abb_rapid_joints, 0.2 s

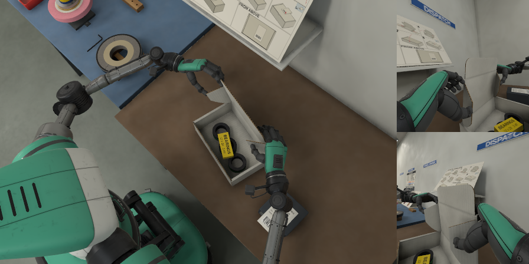R joints 50 58 -45 100 133 -25 -34, 578 -116 198, 19 79 -58, 73 29 63, 47, tips 16 16 124, 21 78 125, 4 78 125, -13 75 122, -27 77 109. L joints 60 49 -48 81 142 -46 -46, 599 119 207, 2 -82 -57, -64 43 -64, 57, tips 15 -14 124, 24 -91 126, 4 -81 126, -13 -81 122, -28 -83 110. Torso joints 221. Base. Camera 273 -329 1183, 17 34 -92, 74 -67 -11
T_ROB_R: MoveAbsJ [49.9,57.7,-44.9,100.2,132.9,-24.6,-34.5], vmax, fine, tool0;
T_ROB_R: g_MoveTo 46.8;
T_ROB_R: Set_thumb [15.6,16.5,124.2];
T_ROB_R: Set_index [21.0,78.4,124.9];
T_ROB_R: Set_middle [3.8,78.0,125.3];
T_ROB_R: Set_ring [-12.9,75.0,122.0];
T_ROB_R: Set_little [-27.4,77.1,109.4];
T_ROB_L: MoveAbsJ [60.1,48.9,-48.2,81.5,142.0,-45.5,-45.7], vmax, fine, tool0;
T_ROB_L: g_MoveTo 56.9;
T_ROB_L: Set_thumb [14.8,-14.1,124.4];
T_ROB_L: Set_index [23.6,-91.4,125.5];
T_ROB_L: Set_middle [4.2,-80.7,125.6];
T_ROB_L: Set_ring [-12.6,-80.6,121.8];
T_ROB_L: Set_little [-27.9,-82.9,109.5];
Set_torso [220.6];
Set_base [0.0,0.0,0.0];

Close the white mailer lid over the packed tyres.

T_ROB_R: MoveAbsJ [45.4,58.5,-43.0,102.6,133.9,-23.4,-37.1], vmax, fine, tool0;
T_ROB_R: g_MoveTo 41.9;
T_ROB_R: Set_thumb [14.6,17.5,124.2];
T_ROB_R: Set_index [21.0,74.5,124.3];
T_ROB_R: Set_middle [3.8,76.4,124.6];
T_ROB_R: Set_ring [-12.9,71.0,122.0];
T_ROB_R: Set_little [-27.4,73.1,109.4];
T_ROB_L: MoveAbsJ [56.7,50.2,-47.9,84.3,142.0,-44.6,-46.8], vmax, fine, tool0;
T_ROB_L: g_MoveTo 40.8;
T_ROB_L: Set_thumb [15.8,-24.1,123.4];
T_ROB_L: Set_index [20.6,-80.4,125.5];
T_ROB_L: Set_middle [4.2,-77.8,124.6];
T_ROB_L: Set_ring [-12.6,-81.6,121.8];
Set_base [-0.1,0.0,0.0];
